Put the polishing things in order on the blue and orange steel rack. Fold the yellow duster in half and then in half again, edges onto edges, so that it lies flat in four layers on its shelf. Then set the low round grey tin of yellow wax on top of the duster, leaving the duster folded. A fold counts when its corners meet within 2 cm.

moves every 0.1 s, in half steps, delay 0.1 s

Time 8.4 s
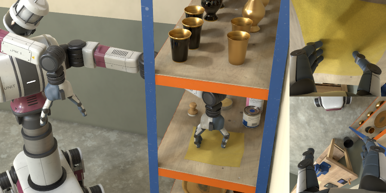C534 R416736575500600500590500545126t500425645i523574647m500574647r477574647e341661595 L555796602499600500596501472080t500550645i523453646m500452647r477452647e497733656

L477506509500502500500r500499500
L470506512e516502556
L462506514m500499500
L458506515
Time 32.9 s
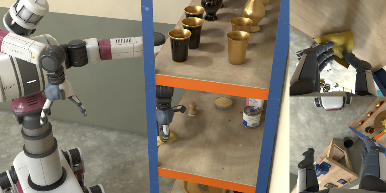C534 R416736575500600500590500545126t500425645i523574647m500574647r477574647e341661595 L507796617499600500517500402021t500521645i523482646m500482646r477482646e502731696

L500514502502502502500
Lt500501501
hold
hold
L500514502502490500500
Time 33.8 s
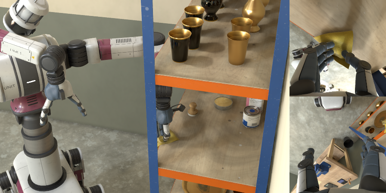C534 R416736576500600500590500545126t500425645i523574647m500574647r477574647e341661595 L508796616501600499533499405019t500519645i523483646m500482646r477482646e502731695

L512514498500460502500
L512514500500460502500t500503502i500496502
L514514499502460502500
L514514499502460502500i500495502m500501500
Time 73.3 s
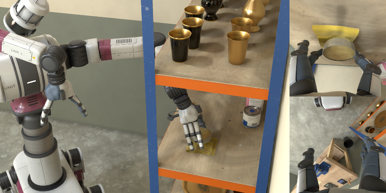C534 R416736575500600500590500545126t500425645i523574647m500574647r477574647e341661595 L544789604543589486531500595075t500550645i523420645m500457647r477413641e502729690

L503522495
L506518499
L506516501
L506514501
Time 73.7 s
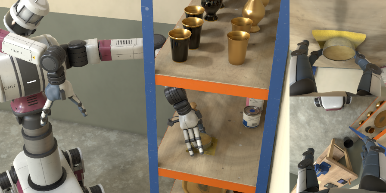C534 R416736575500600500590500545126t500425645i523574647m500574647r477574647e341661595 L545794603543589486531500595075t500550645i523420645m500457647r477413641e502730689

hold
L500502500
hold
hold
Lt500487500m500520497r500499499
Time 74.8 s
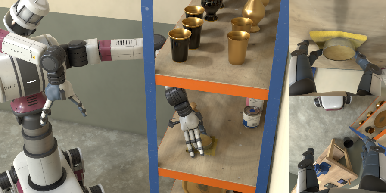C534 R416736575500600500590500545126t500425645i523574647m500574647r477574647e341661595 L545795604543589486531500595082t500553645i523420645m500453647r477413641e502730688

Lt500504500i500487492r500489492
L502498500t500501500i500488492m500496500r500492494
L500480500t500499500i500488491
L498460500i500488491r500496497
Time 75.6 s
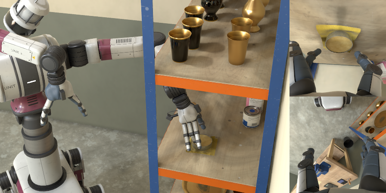C534 R416736575500600500590500545126t500425645i523574647m500574647r477574647e341661595 L539783605543589485531500595090t500555645i523399631m500447647r477402634e502727693

L406486531i500498498
L402490532r500497498e495506527
L406490529e497508523
L412492528i500498498
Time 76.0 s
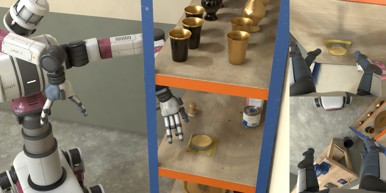C534 R416736575500600500590500545126t500425645i523574647m500574647r477574647e341661595 L519780612544589485531500595090t500555645i523399631m500447647r477402633e501728700

L429492523r500496496
L448494517i500497497
L473498510
hold
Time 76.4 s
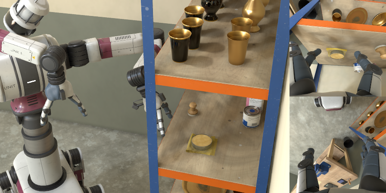C534 R416736575500600500590500545126t500425645i523574647m500574647r477574647e341661595 L508778616544589485532500595090t500555645i523399631m500447647r477399630e501728702

hold
hold
L498500500
hold
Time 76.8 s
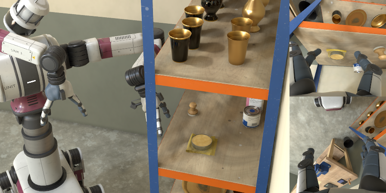C534 R416736575500600500590500545126t500425645i523574647m500574647r477574647e341661595 L507778616543589486531500595090t500555645i523400631m500447647r477398629e501728702

hold
hold
hold
hold
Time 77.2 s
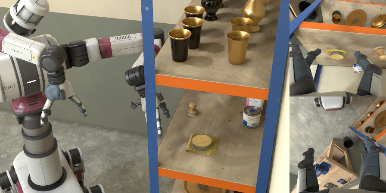C534 R416736575500600500590500545126t500425645i523574647m500574647r477574647e341661595 L507778616543589486531500595090t500555645i523400631m500447647r477398629e501728702

hold
hold
hold
hold
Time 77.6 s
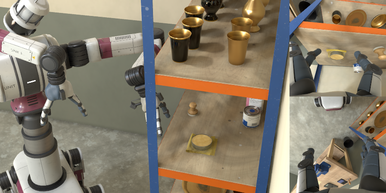C534 R416736575500600500590500545126t500425645i523574647m500574647r477574647e341661595 L507778616543589486531500595090t500555645i523400631m500447647r477398629e501728702

done
